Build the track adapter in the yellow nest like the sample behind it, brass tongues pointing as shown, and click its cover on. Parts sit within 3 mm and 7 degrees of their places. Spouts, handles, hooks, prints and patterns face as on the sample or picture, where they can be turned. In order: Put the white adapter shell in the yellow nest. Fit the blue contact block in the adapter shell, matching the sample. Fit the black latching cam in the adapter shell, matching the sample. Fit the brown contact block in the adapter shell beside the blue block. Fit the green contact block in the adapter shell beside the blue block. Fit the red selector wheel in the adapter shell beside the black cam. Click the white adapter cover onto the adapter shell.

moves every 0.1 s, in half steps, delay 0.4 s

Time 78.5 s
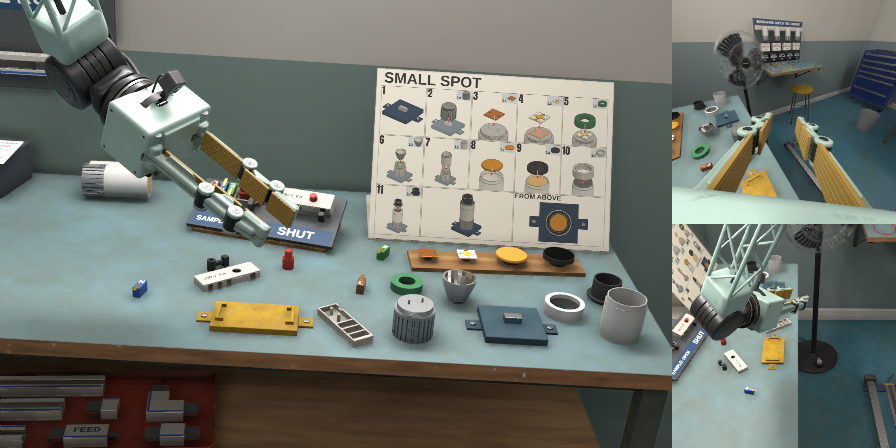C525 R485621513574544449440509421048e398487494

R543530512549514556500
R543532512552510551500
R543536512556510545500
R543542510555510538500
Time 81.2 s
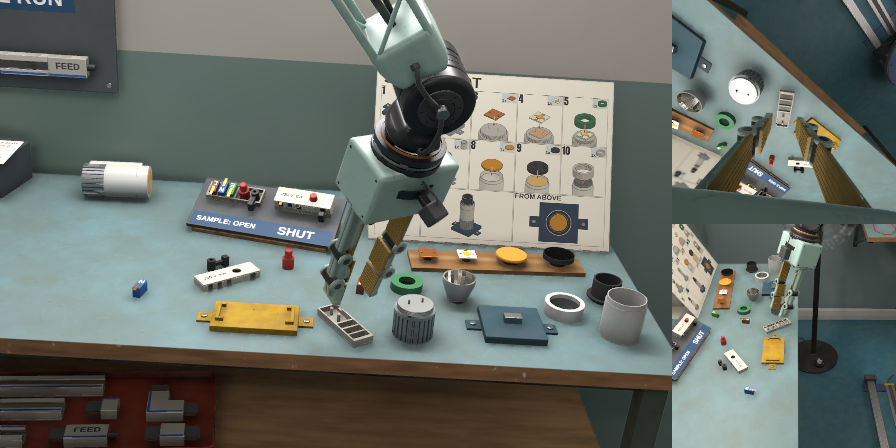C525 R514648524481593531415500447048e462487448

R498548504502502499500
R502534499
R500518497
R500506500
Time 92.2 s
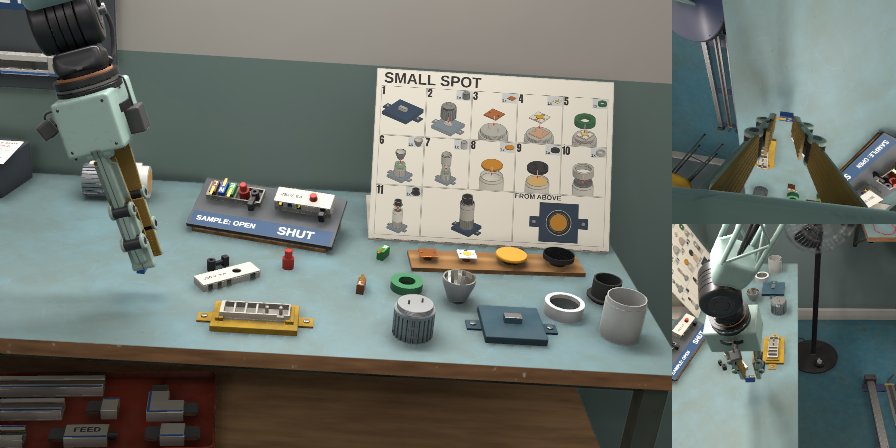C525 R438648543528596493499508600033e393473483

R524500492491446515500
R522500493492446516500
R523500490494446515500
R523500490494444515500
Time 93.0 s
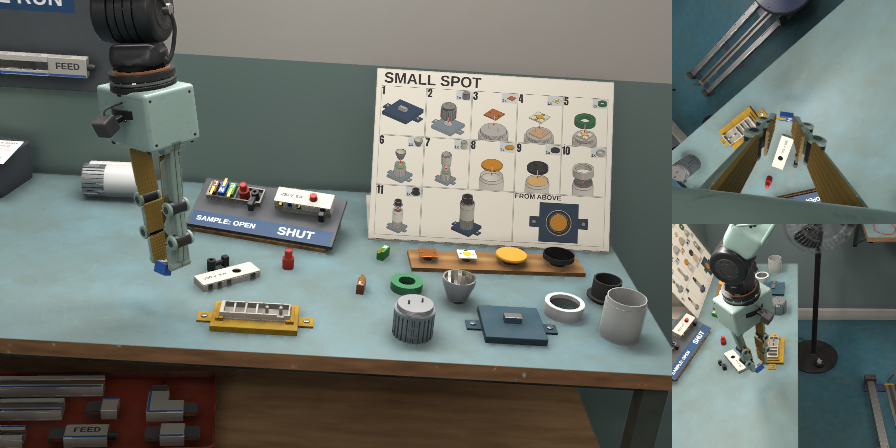C525 R448647539512599495427513567033e406472477

R524500492501442514500
R525500493501440514500
R525500493504440515500
R524500492505440513500
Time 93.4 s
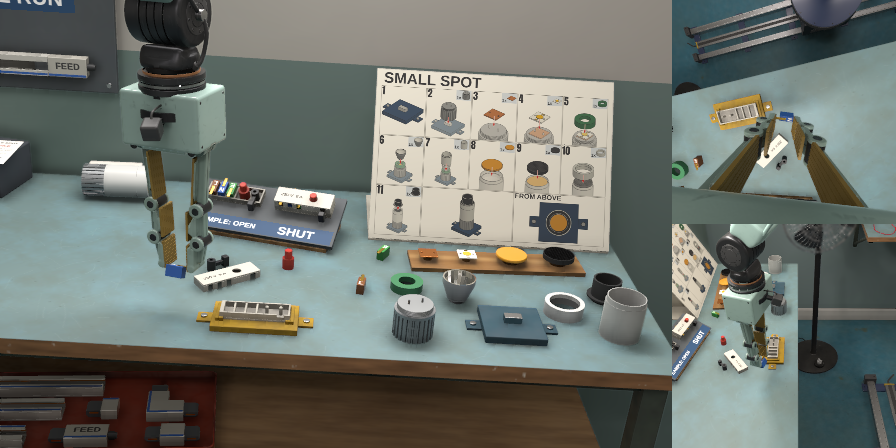C525 R452647538503600495405504530033e413473474

R525500490508440514500
R524502492508440514500
R524502489508440514500
R524500492510440513500
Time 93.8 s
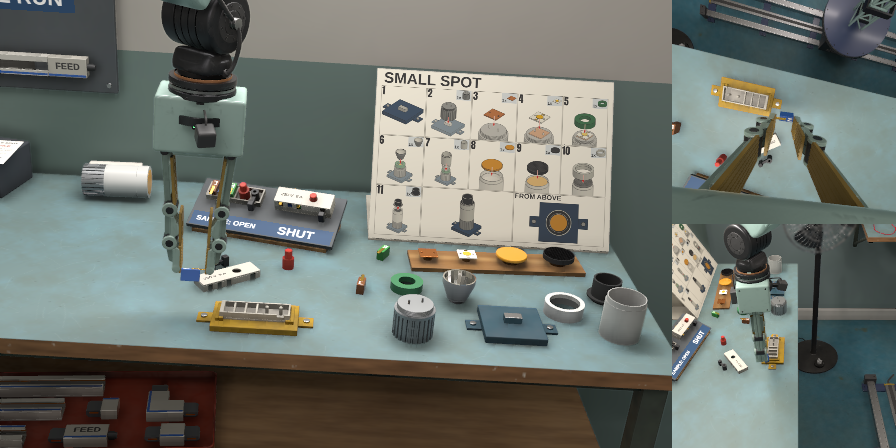C525 R458647536494600497401494487033e420475472

R525500490511438514500
R527500492514436515500
R527502492517436515500
R525502490518436514500
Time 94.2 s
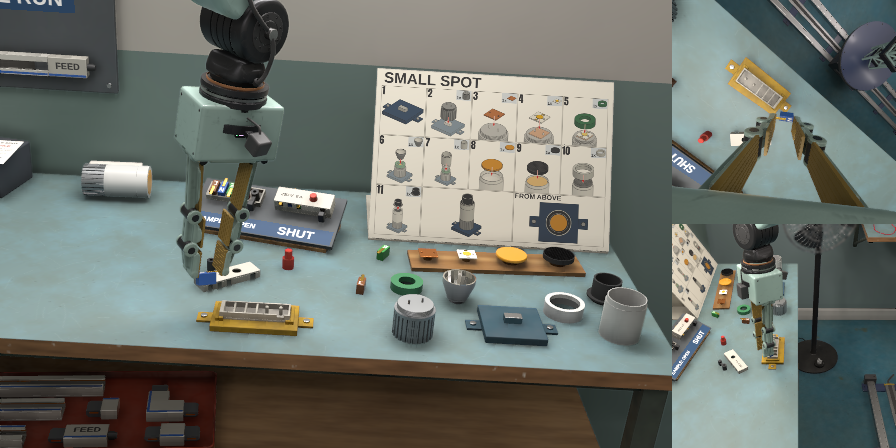C525 R463647534485599498417487445033e427477470

R525502490520436512500
R525504490521438514500
R522512493517448512500
R516518495515464509500
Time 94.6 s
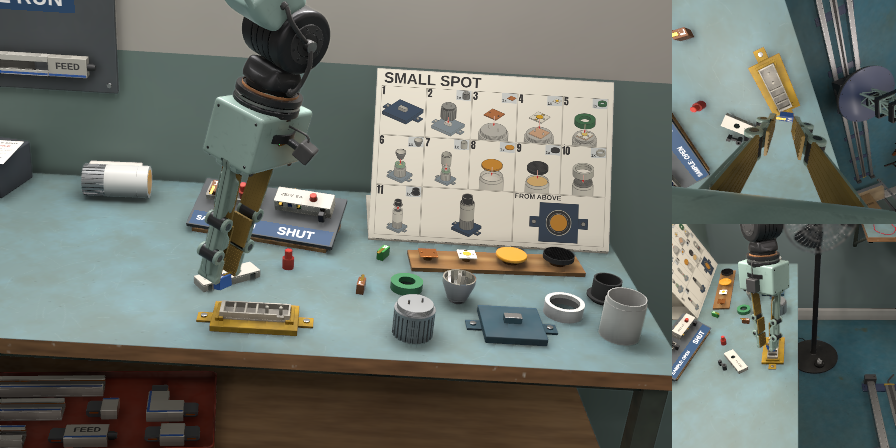C525 R468647533476597499453487413033e435481468

R509518498508480504500
R503514498
hold
hold
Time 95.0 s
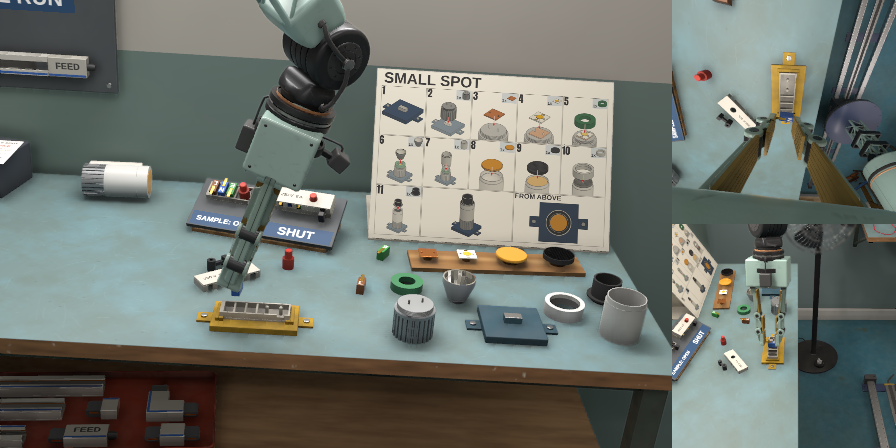C525 R473649531467594500493498400033e443486467

R500500500502498499500
R500500500500498500500
R500500500
hold
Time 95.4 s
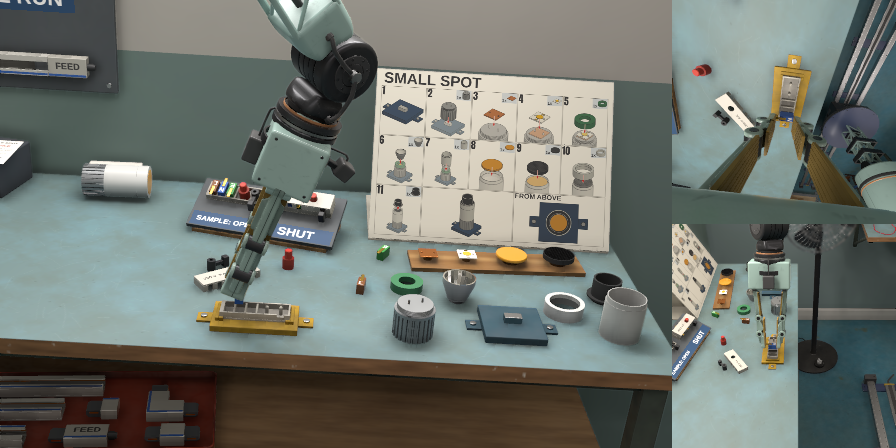C525 R474651530466594501499500400033e446489467

R500504500
R501508502
R501512502
R500516500
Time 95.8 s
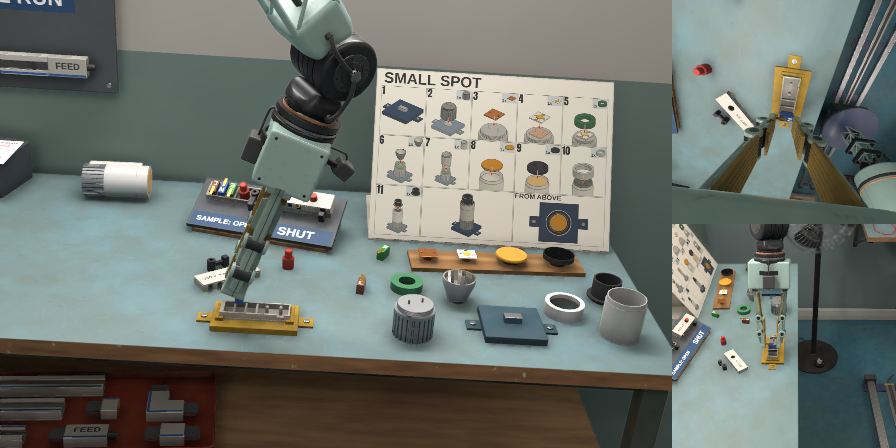C525 R474651530466594500499500400033e446489467

R500516500
R500516500
R500514500
R500514500
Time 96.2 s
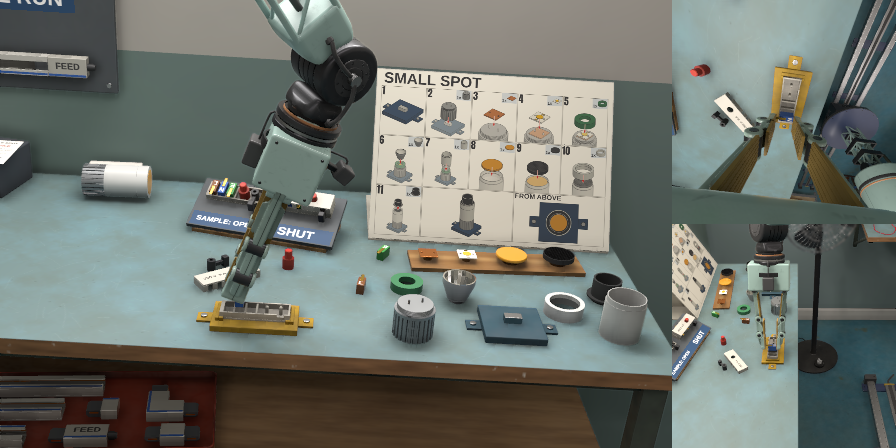C525 R474653531466594500500500400033e446490468

hold
R500504500
hold
hold
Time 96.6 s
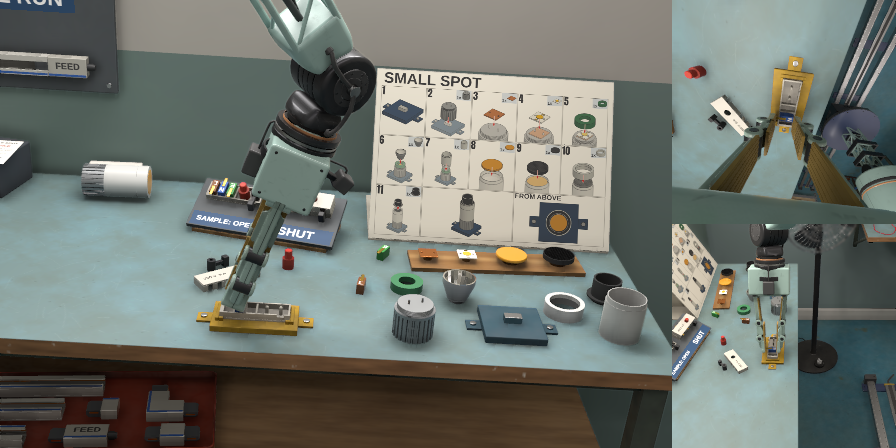C525 R474656531466594500499500400033e447492469

R500500500
hold
hold
hold
R500500500500500500510
R500500500500500500507
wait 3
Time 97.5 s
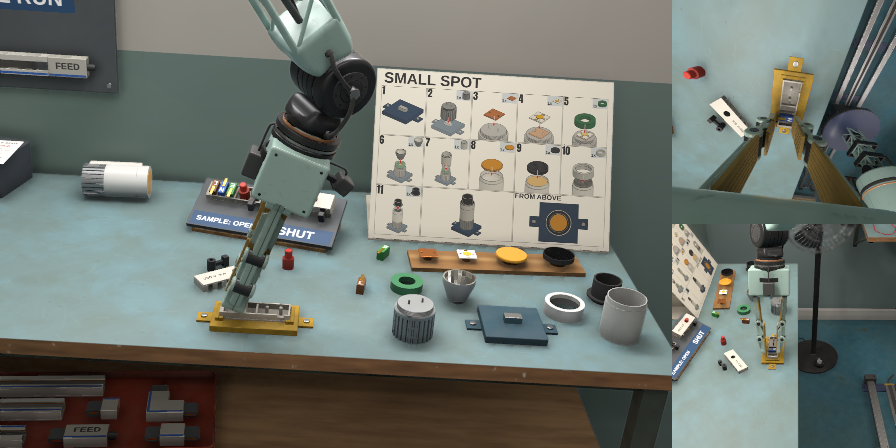C525 R474657531466594500499500400033e447492469

R500494500
R500486500
R498468507500506500500
R493458521499514498500
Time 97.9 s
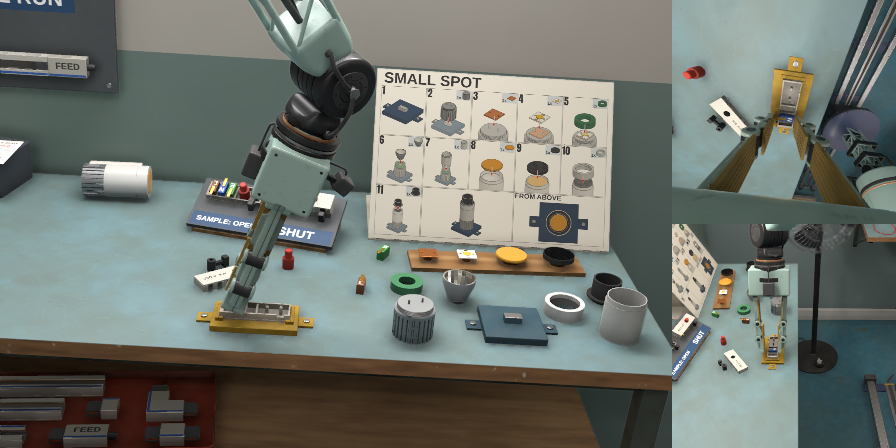C525 R474657531466594500499500400040e447492469

R486462544500528497500
R477476568500544497512
R471492589500558500500
R466500606503568500500
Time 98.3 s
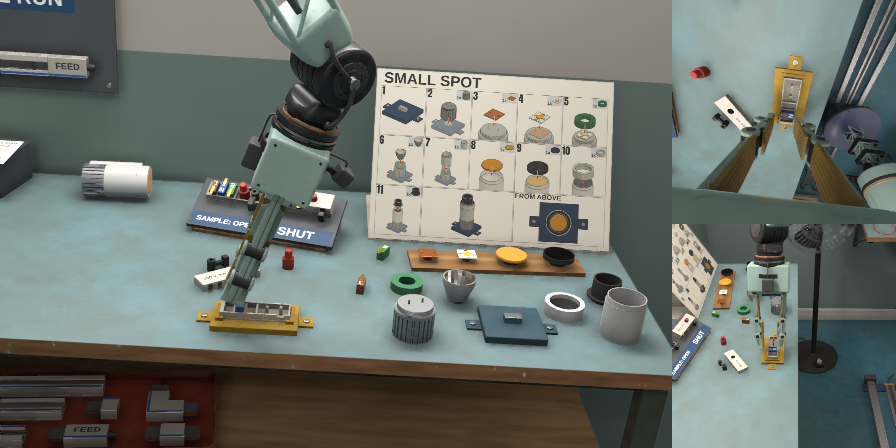C525 R474652532466594501496500400040e446490468

R467506607504570502500
R466510600505566503500
R475524578507552505500
R482538555508536504500
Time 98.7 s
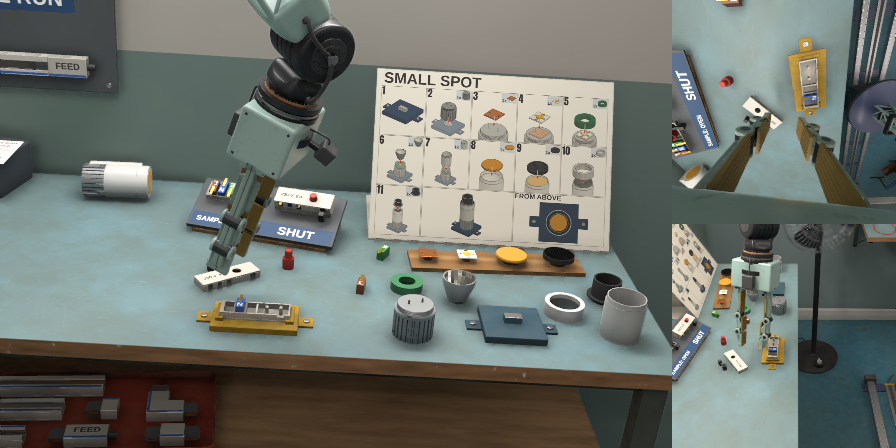C525 R469648547470595511463499407052e441487470

R492544529507520502500
R497542512
R500532503503502500500
R500520500
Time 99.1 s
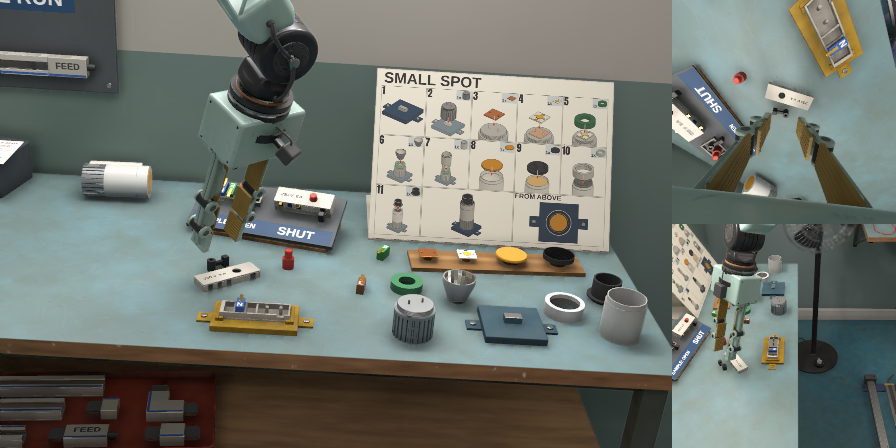C525 R462651566475594524428499431052e434489476

R499508498
R500502500502500499500
hold
R500498500
